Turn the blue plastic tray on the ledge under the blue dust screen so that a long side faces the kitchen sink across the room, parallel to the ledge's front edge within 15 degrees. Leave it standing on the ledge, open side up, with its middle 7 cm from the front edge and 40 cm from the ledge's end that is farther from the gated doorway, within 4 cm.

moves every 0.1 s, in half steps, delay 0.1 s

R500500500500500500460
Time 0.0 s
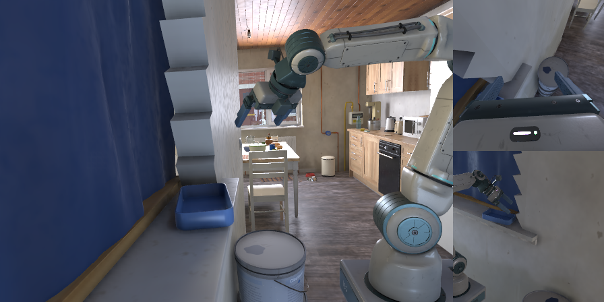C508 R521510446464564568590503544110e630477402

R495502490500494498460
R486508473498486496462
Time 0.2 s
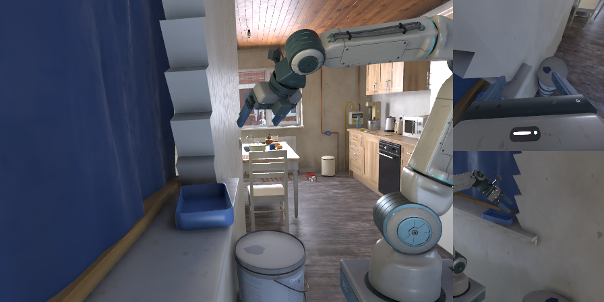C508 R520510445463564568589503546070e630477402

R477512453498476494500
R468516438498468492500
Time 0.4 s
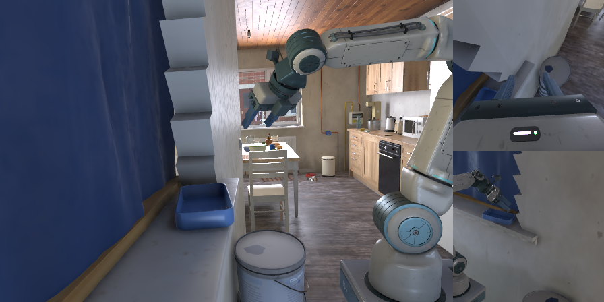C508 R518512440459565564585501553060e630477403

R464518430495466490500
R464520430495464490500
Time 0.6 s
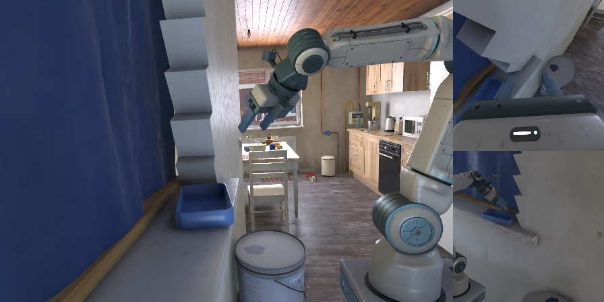C508 R514513433454568557577499563060e630477405

R464522430495464490500
R466522430495464490500
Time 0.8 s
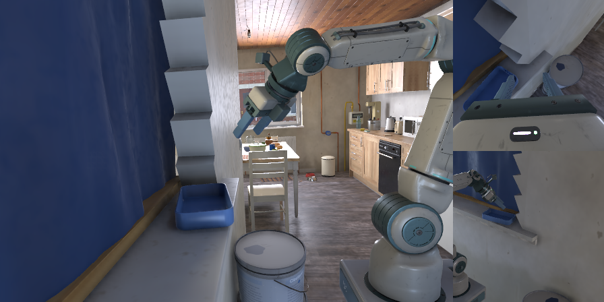C508 R510516425449570550568497573060e628476407

R466522430496464492500
R466522432496464492500
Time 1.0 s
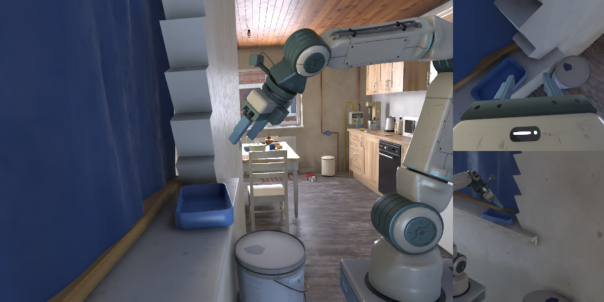C508 R506518417445573541557497582060e626476409

R466522432495464490500
R464524430495464490500
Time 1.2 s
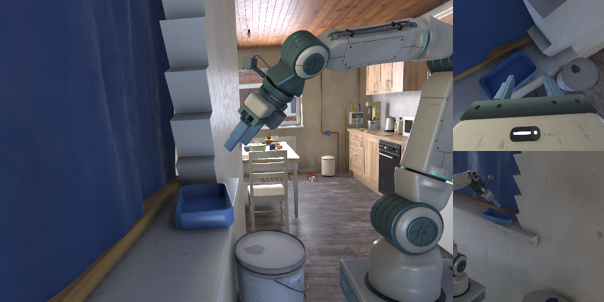C508 R503521410443575533546496589060e623475411

R464528432495464490500
R464530434495464490500
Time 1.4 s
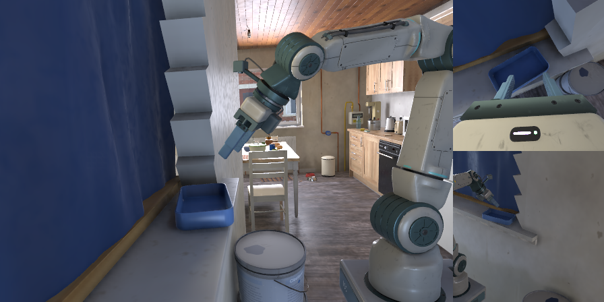C508 R499524402442578524533496594060e618474412

R464530436493464490500
R462534438493464490500
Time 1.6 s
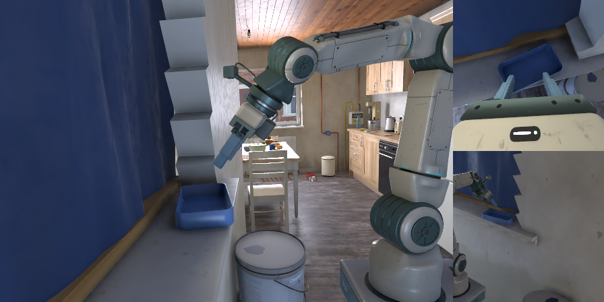C508 R495527395442580514520497598060e613473412

R464536444496464492500
R467538454496466492500
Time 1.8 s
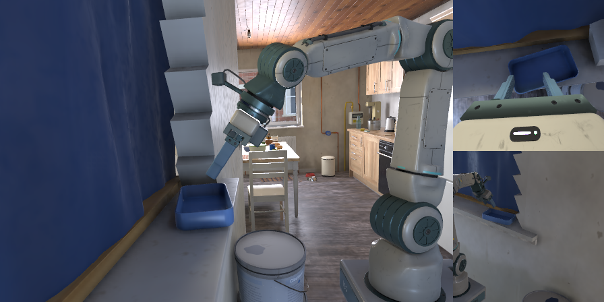C508 R491531389444583505506498600060e608472412

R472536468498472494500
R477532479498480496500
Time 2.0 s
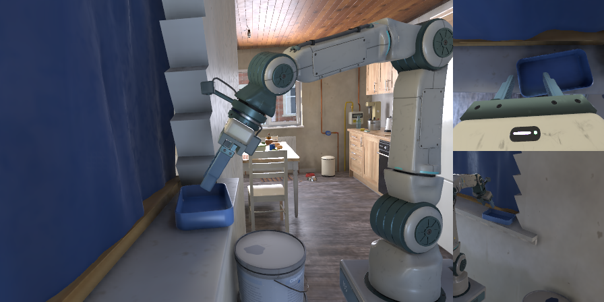C508 R488535385446584498495499600060e603472412

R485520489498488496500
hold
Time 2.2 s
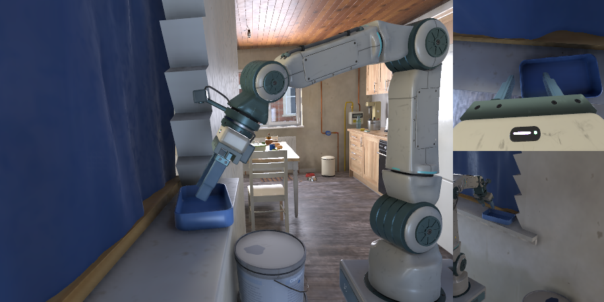C508 R486538383447585495491500600060e601472411

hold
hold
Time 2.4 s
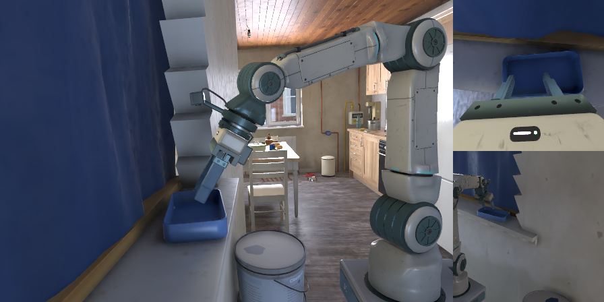C508 R486538384447585495490500600060e600472411

hold
hold
R501498482
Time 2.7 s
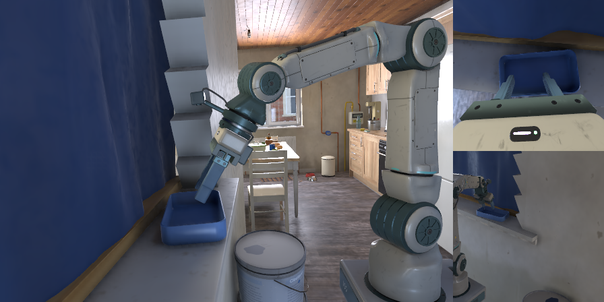C508 R486538384447585495490500600060e600472411

R500496462500498500500
R499496444
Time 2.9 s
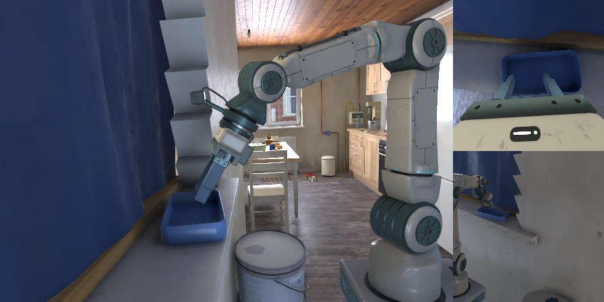C508 R486537380447585495490500599060e599472411

R496500436
R494512436
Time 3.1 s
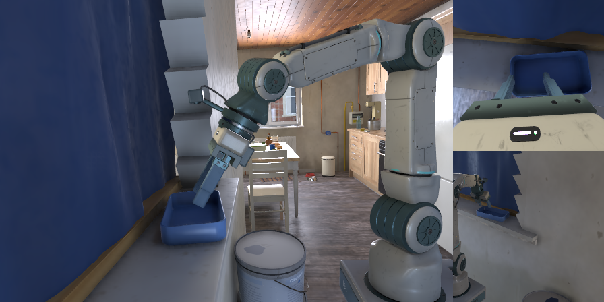C508 R486537373447585494489500599060e597472410

R493528444
R490540465
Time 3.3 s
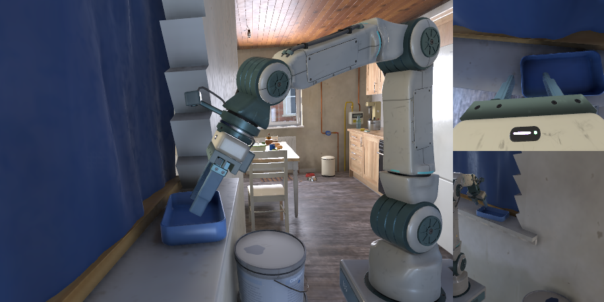C508 R485540366448585494489500599060e594472408

R491546487
R494540496
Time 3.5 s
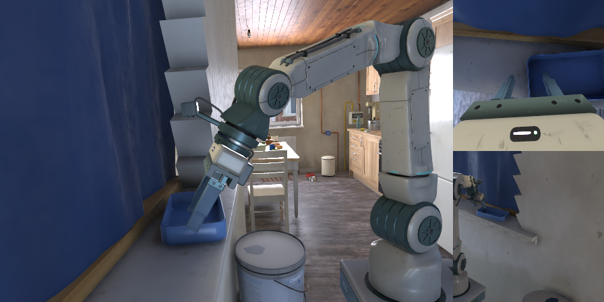C508 R484545364448585495489500599060e591472407

R496528498
R498514500
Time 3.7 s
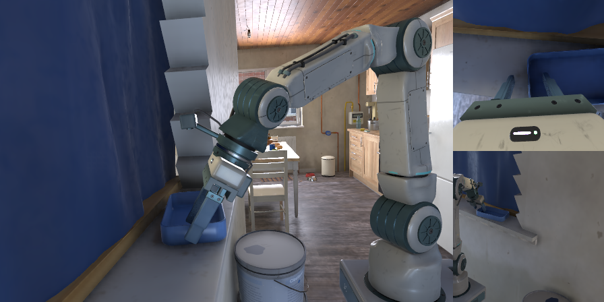C508 R483548364447585494489500599060e590472406

hold
R500500502
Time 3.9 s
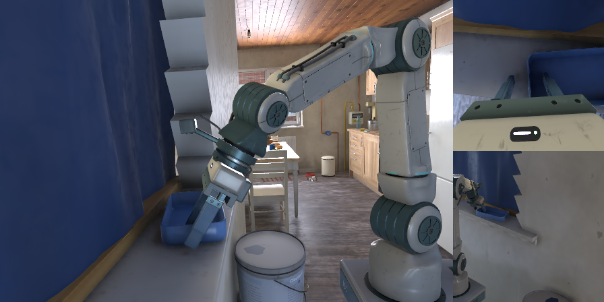C508 R483549364447585494489500599060e589473406

hold
R500500500500500500460
R500500500500500500460
R500500500500500500460
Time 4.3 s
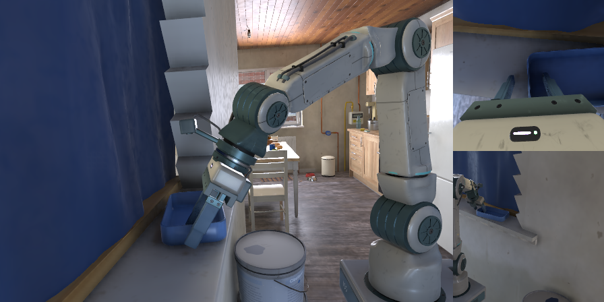C508 R483549364447585494489500599060e589473406

hold
hold
R500500500500500500460
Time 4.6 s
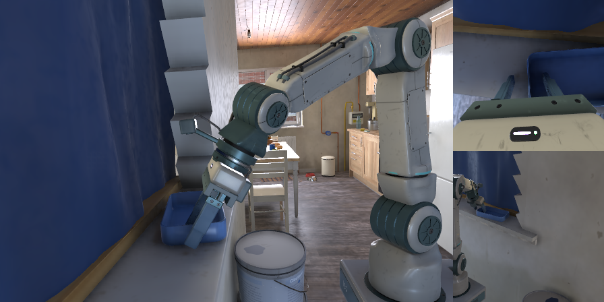C508 R483549364447585494489500599042e589473406

R500500500500500500473
hold
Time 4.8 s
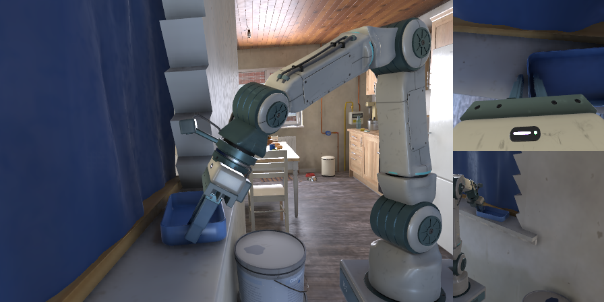C508 R483549364447585494489500599005e589473406

R500498500
R500490498
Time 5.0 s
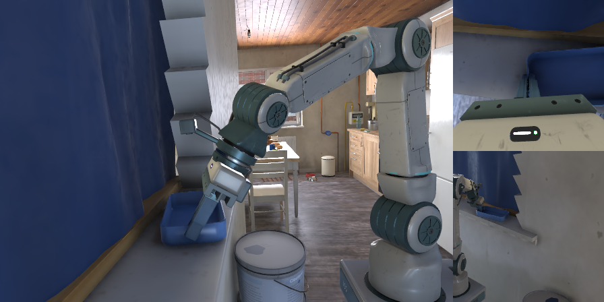C508 R483549364447585494489500599002e589473406

R500482496
R499476490
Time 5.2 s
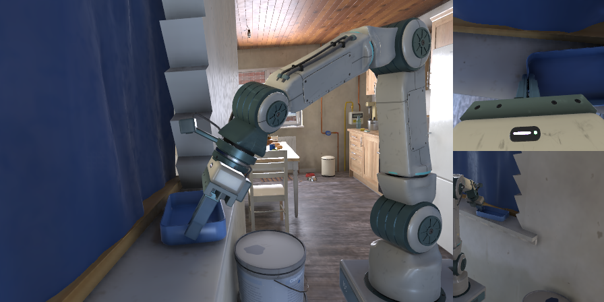C508 R483548364447585494489500599002e590472406

R499472486
R499482490
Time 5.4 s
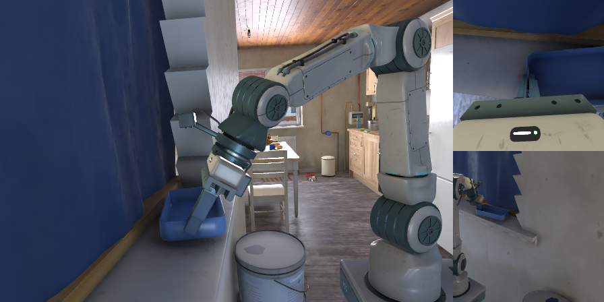C508 R483545363447585494489500599002e590472406

hold
hold
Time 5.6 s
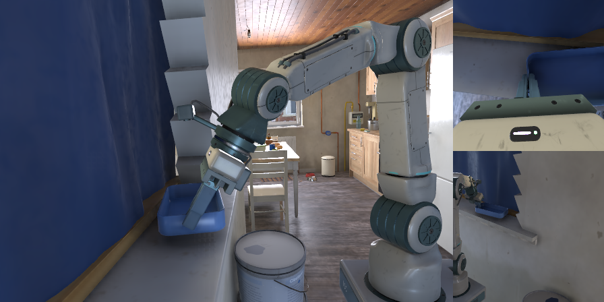C508 R483544362448585494489500599002e590472406

R493498490500506502500
R487496481500514502500
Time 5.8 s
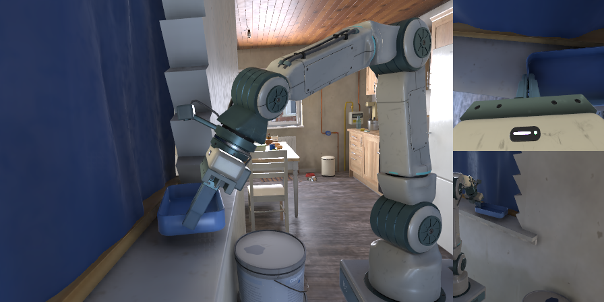C508 R483544362447585494490500599002e589473406

R478502473500520500500
R476508473500524500500
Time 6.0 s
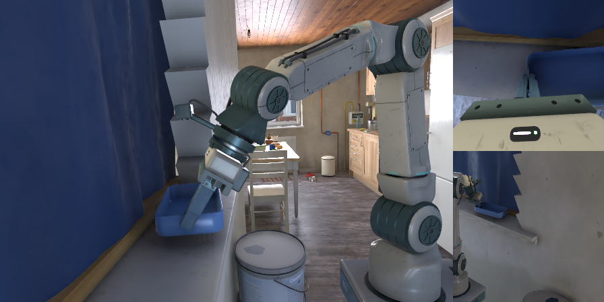C508 R481543359447585498496500600002e585473404

R481518479500520500500
R489526487500514500500
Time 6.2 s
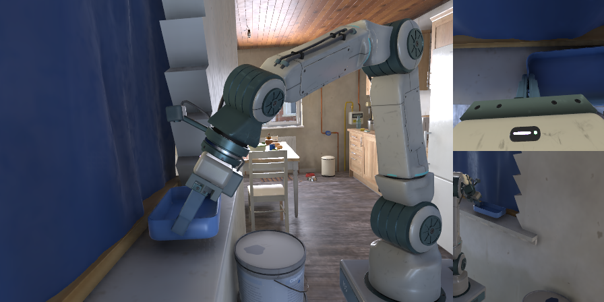C508 R479545356447585502505500600002e581474401

R496524494
R498516498
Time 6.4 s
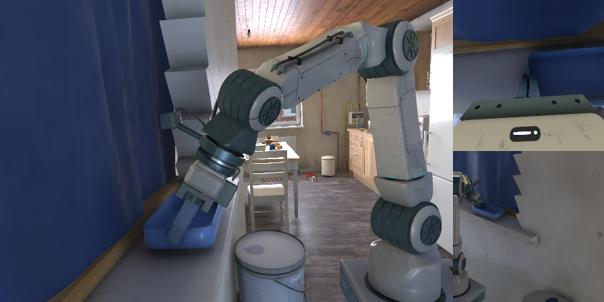C508 R478548355447585505509500600002e579475400

R500508500
hold
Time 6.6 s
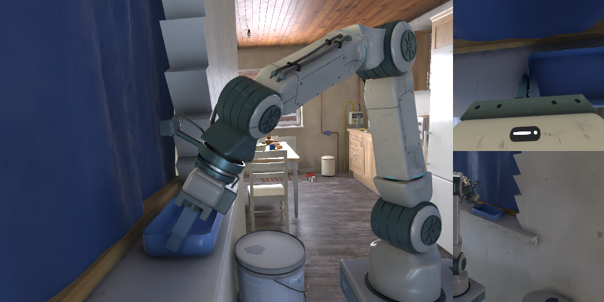C508 R477549355447585505509500600002e579475400

hold
R500500500500500500540
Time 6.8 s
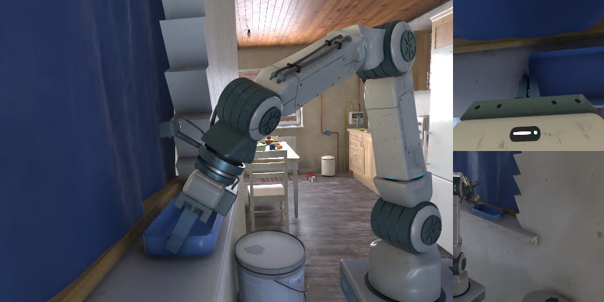C508 R478549355447585505509500600002e579475400

R500498500500500500540
R500496500500500502540
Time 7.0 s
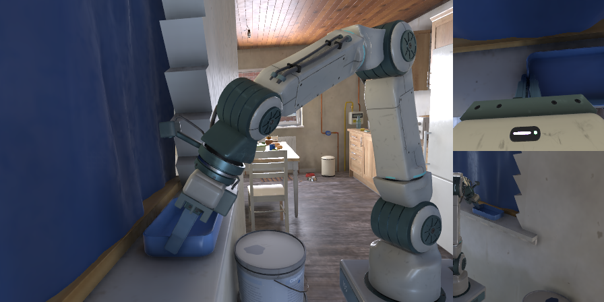C508 R478549355448585505509500600035e579475400

R502492500500500502540
R506478500500500500540
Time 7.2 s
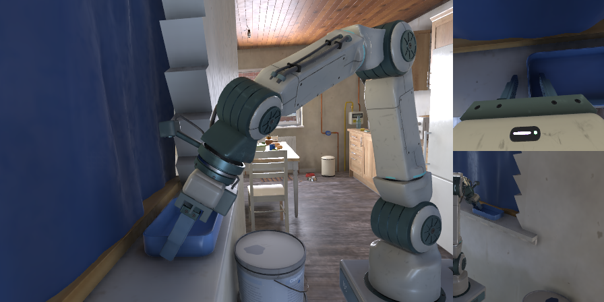C508 R478549355447585505509500600073e579475400

R514462499500500500528
R526438498
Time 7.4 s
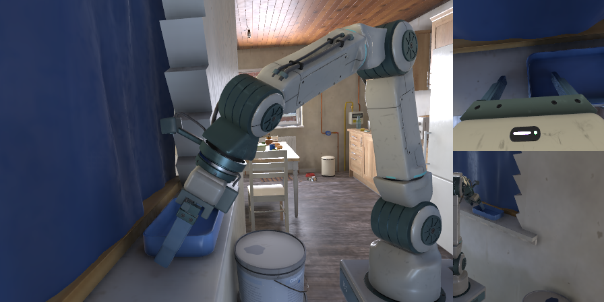C508 R478546354447585505509500600110e581474401

R536418498
R544410497
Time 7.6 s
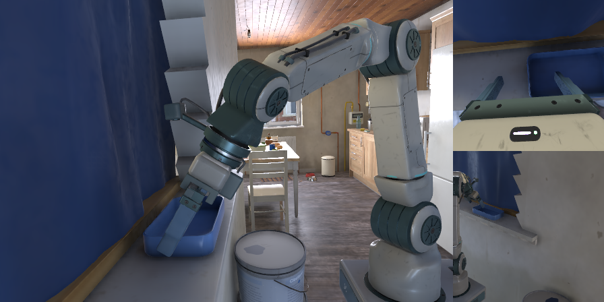C508 R482538354447584505509500600110e585473402

R544414495
R538430496
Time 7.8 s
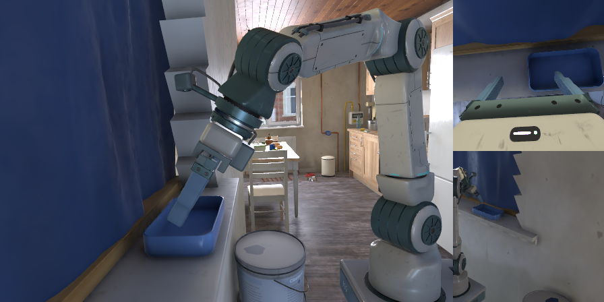C508 R486528354447584505509500600110e589473404

R528448498
R516474499
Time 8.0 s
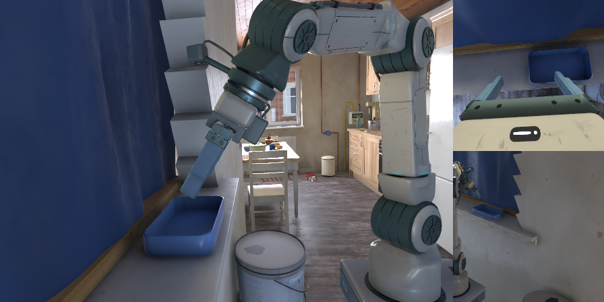C508 R490521353447584505509500600110e592472405

R504492500
R500500500
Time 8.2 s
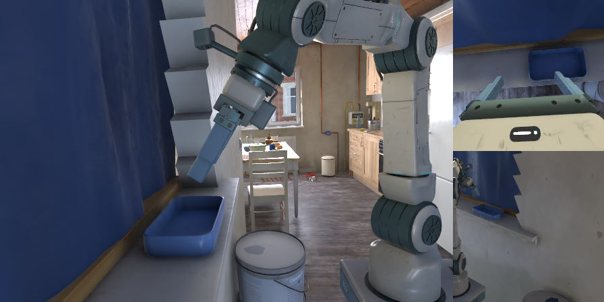C508 R492519353447584505509500600110e592472405

hold
hold
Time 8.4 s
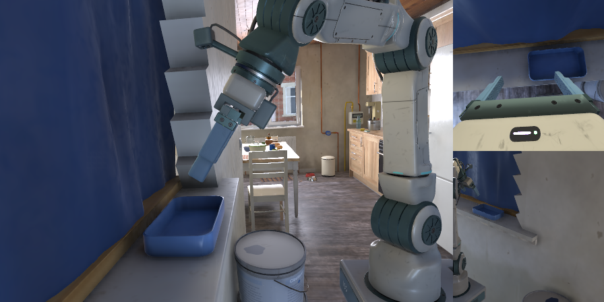C508 R491519353447584505509500600110e592472405

hold
hold
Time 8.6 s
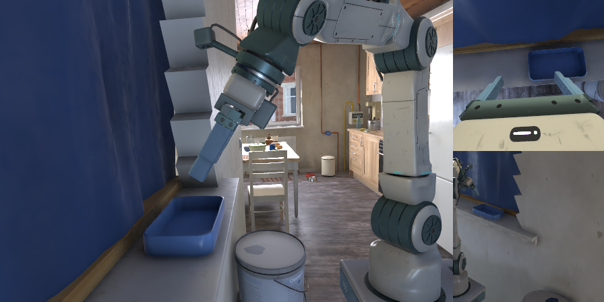C508 R492519353447584505509500600110e592472405

hold
hold
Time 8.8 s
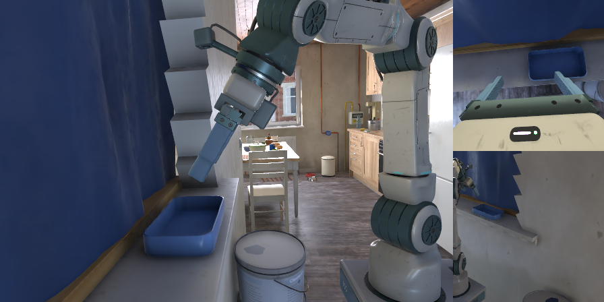C508 R492519353447584505509500600110e592472405

hold
hold
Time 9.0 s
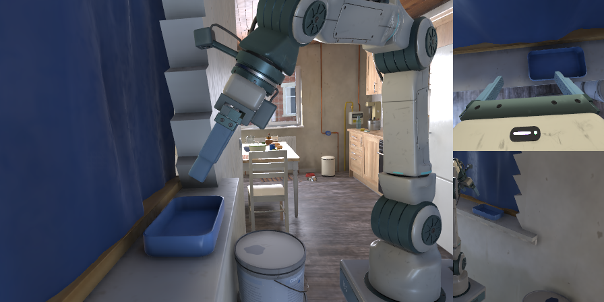C508 R492519353447584505509500600110e592472405

done
